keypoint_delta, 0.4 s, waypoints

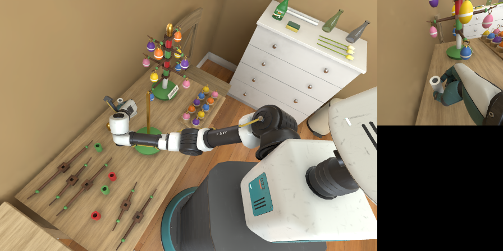R -204 849 613, -52 68 51, 70 0 72, 10, tips 15 29 124, 15 65 125, 6 44 71, -10 40 63, -21 39 57. Base. Camera 904, 14 84 52, 99 -16 0

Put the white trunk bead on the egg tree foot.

R496438485498501495481501483t501510498i501491498m500500496r500500496l500501497 B500500500
